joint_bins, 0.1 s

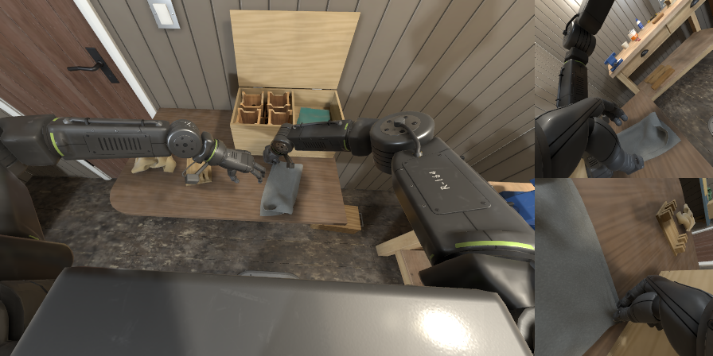R joints 82 10 -118 69 80 -38 -31, 584 -12 21, 38 -37 -85, 3 92 -39, 0, tips 15 36 106, 20 42 105, 6 39 106, -8 36 47, -18 35 43. L joints 95 55 -112 124 102 -30 -32, 395 74 174, 5 -15 -99, -5 99 -15, 56, tips 13 -5 104, 20 -73 105, 5 -74 105, -8 -34 55, -18 -33 50. Torso joints 756. Base. Head 3 57. Camera 124 5 612, 54 3 -84, 5 -100 0

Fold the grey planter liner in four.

128 128 128 127 128 128 128 0 128 128 128 128 128 128 128 128 128 128 128 128 128 128 128 130 128 121 132 105 136 156 163 128 126 128 128 129 128 128 130 128 127 128 128 128 128 128 129 128 128 128 128 128
